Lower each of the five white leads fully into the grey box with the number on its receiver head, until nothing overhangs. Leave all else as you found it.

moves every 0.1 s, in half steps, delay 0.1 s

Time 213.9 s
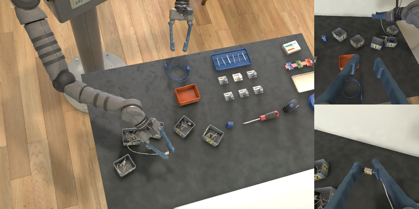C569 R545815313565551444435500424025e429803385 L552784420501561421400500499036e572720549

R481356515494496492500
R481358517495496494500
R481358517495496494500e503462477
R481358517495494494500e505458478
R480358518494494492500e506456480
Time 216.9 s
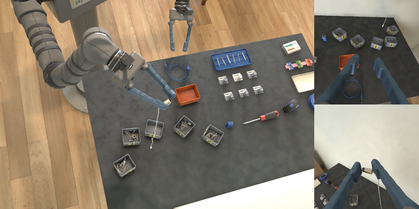C569 R530702328581524447445500416025e435758371 L552784420501562421400500499036e572720549

hold
hold
hold
hold
hold
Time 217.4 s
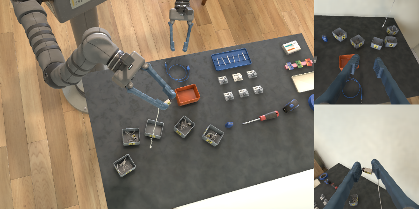C569 R530702328581524447445500416025e435758371 L552784420501562421400500499036e572720549

hold
hold
hold
hold
hold
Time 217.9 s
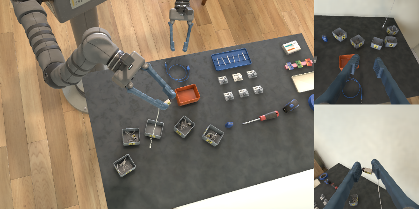C569 R530702328581524447445500416025e435758371 L552784420501562421400500499036e572720549

hold
hold
hold
hold
hold
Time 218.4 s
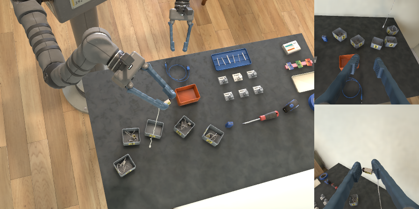C569 R530702328581524447445500416025e435758371 L552784420501562421400500499036e572720549

R501500513500498500500
R502502530500496500500
R507504558500492500500
R508506582501490502500
R511508598501488502500
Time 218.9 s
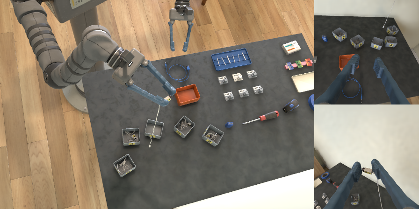C569 R530702332582524449447500415025e435759371 L552784420501562421400500499036e572720549

R512510609501488502500
R513510611501488502500e524512513 L496502495
R514508612501488502500 L489506490e507508486
R514508612501486502500 L472516471502504499500e517516459
R514510612501486502500 L454526451502506499500e525526429
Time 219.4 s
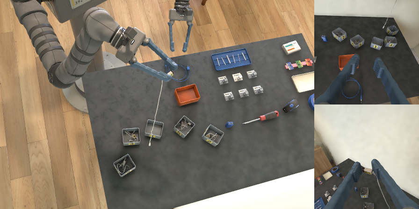C569 R532704354586524455454500411025e438762373 L551785420501562421400500499036e573720548

R510512610501486502500 L433540429503510501500e529532395
R510516605502488504500 L418548416503512501500e523528371
R509532588502490504500 L415548413503512501500
R508550567502492504500 L420544420502510499500
R505578540502494505500 L440534439500508500500
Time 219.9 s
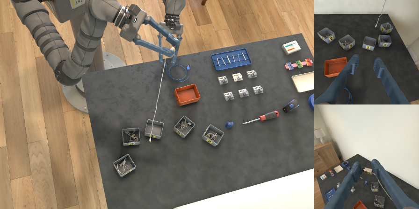C569 R535707377589526463462500408025e443763376 L538792406496564423400500505036e577725527

R502594519502496505500e485570505 L460522459500506500500
R501604506502498505500e479580507 L480512480
R501600502502500505500e479578507
R500580500e481558506
R500556500502500504500e485538505
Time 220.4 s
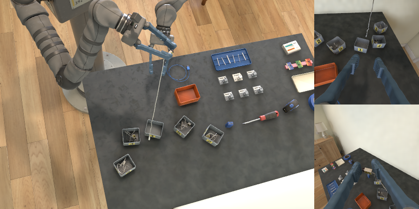C569 R536725382589529466464500407025e440777378 L530797397493564424400500509036e577726513

R500530500
L500500500
hold
hold
hold
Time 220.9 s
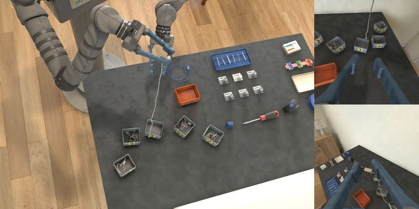C569 R535733382589531466464500407025e438782378 L530797397493564424400500509036e577726513

hold
hold
L501502487
L501504469500502500500
L501506440500506500500
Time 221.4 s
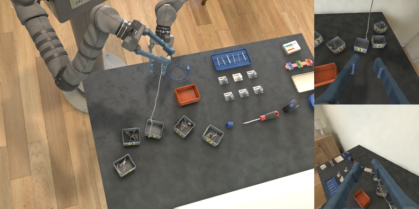C569 R536733382589531466464500407025e438782378 L530797397493564424400500509036e577726513

L501510416500508500500
L500512399500508500500
L497512392500508500500
L494510400
L494508413
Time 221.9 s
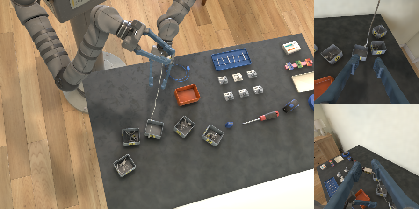C569 R536733382589531466464500407025e438782378 L529800378489565424401500515036e571724494

L493506442
L497502464
hold
hold
hold
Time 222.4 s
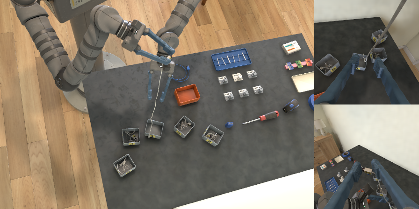C569 R536733382589531466464500407025e438782378 L528801368488564424401500515036e567724486

L500500500500502500464
hold
hold
hold
hold
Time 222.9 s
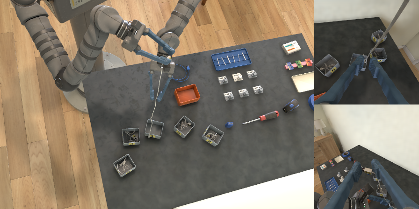C569 R535733382589531466464500407025e438782378 L528801368488564424401500516000e567724486

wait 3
R499500498 L499500498
R498502486 L499496492
R496502467 L497492484498500501500
R491504432501498502500 L496484467496500500500
R487506403e459510481 L492480453494500501500
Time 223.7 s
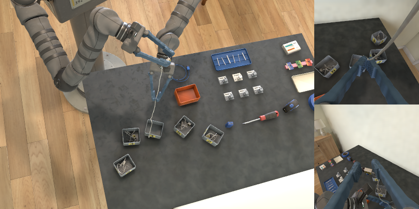C569 R535733379589531466464500407025e437782378 L528800366488564424401500516000e567723486

R482508377501496502500e452512480 L491474441494498501500
R478510365e452512480 L488470435494498501500
R479508362500496500500e454504481 L488464435492500501500
R478508363e461498482 L490456439492500501500
R480510373500498500500e469494485 L494444452492500501500
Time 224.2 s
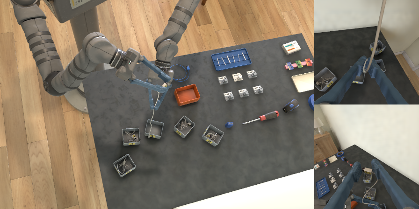C569 R531735350589533469467500405025e426783373 L526793352487560421401500516000e560721476

R480510384501500502500e476490487 L495428465490500502500
R483510394e483486488 L496414477489500500500
R484512402500500504500e489482490 L498404486489500500500
R486518405 L497400488489500500500e497470519
R485526408500500504500 L498400490490500502500e503480521
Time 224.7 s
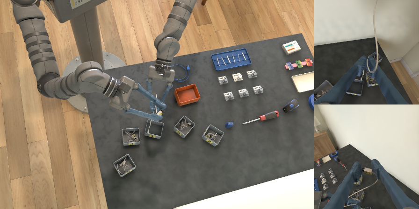C569 R527737327589535470468500405025e423780370 L525775347487554417401500516000e556713477

R486546412502502505500 L500400489490500502500
R486568416502502505500 L500402489490500502500
R489594428503502507500 L496410491492500501500
R491612441501500508500 L497424493492500501500
R496624471503498512500 L500446496
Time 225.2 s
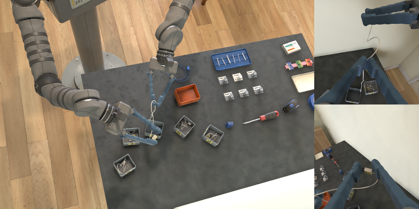C569 R525752311587539471468500405025e420782370 L524756345486548414401500516000e556709480

R498628501503498512500e486558517 L501466497
R503626531504496514500e487564524
R506622552505496515500e486566526
R508612567505494515500e484560527
R509600577504494514500
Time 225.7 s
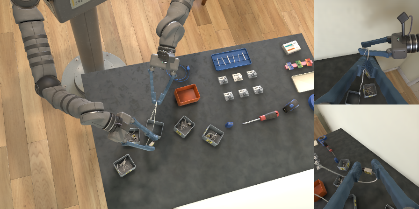C569 R525778316584548474470500404025e417795375 L524752345486547413401500516000e556708481

R510588581504494514500 L500500500
R509578579503494512500
R507562565504494509500
R504546549503496507500
R502526528
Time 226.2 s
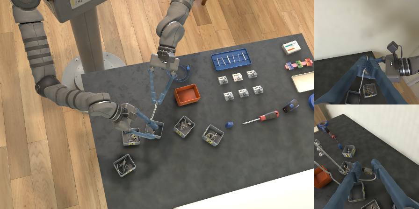C569 R527793330581555478474499404025e414803379 L524752345486547413401500516000e556708481

hold
hold
hold
hold
hold
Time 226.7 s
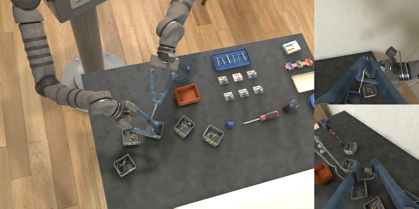C569 R527795333580556479474500403025e413804380 L524752345486547413401500516000e556708481

hold
hold
hold
hold
hold
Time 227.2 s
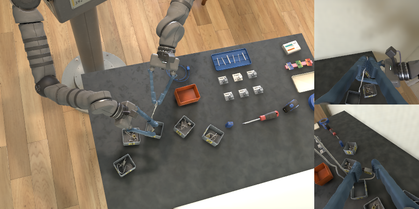C569 R527795333580556479474500403025e413804380 L524752345486547413401500516000e556708481

hold
hold
hold
hold
hold
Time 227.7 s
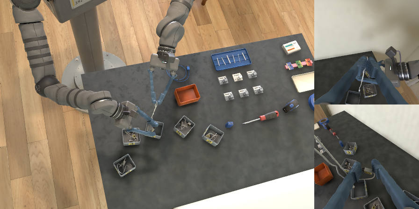C569 R527795333580556479474500403025e413804380 L524752345486547413401500516000e556708481

hold
hold
hold
hold
hold
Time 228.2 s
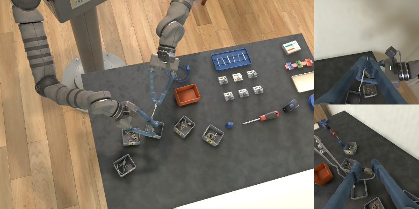C569 R527795333580556479474500403025e413804380 L524752345486547413401500516000e556708481

hold
R501508502
R501518506
R502530510e498522516
R502536514500500500517
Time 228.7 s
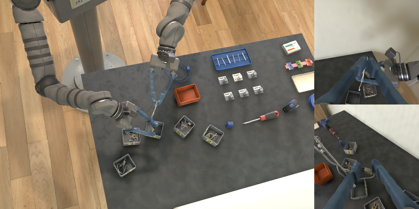C569 R527797333580556479474500403025e413806381 L524752345486547413401500516000e556708481

R503534512
R501526508
hold
R499504503
R488498508
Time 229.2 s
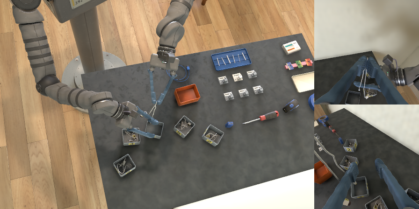C569 R528802335580556479474500403042e413809383 L524752345486547413401500516000e556708481

R473494514
R451488527
R434480539500500500508e441514500
R430462545501500502500e442504493
R438444548e456488485
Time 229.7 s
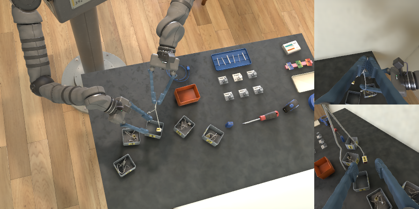C569 R518799341580556478474500403042e403811383 L524752345486547413401500516000e556708481

R458424543502498504500e478466470
R475416538502498505500e499450463
R489422529e510448465
R495440522e514456472
R497464512502500504500
